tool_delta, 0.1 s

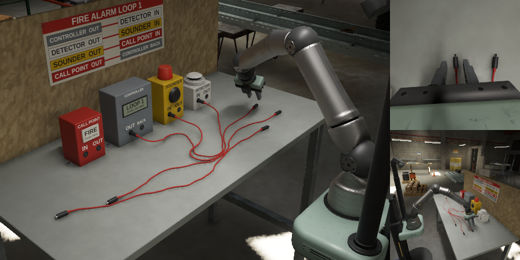R 245 795 1798, 30 82 49, 85 0 -52, 32. Camera 857, 0 47 88, 100 0 0

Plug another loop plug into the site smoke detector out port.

R498499505500500500500
